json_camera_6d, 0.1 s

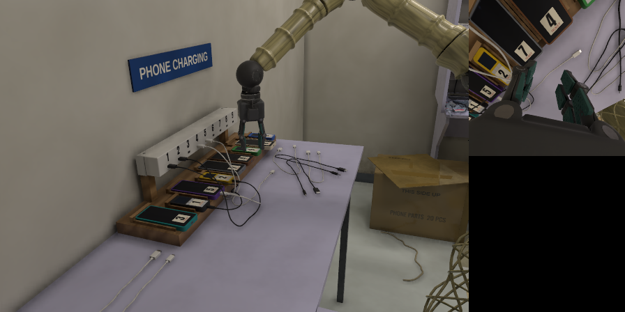R 60 -43 1253, 5 93 36, 99 -9 10, 48. Base. Camera 1356, -5 -93 -36
{"arm": {"position": [0.060, -0.043, 1.253], "rotation": [-0.122, -0.348, 0.930, 0.991, -0.090, 0.097], "gripper": 0.048}, "base": [0.000, 0.000, 0.000]}

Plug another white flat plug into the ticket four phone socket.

{"arm": {"position": [0.095, -0.028, 1.282], "rotation": [0.190, -0.357, 0.915, 0.980, 0.015, -0.198], "gripper": 0.048}, "base": [0.000, 0.000, 0.000]}
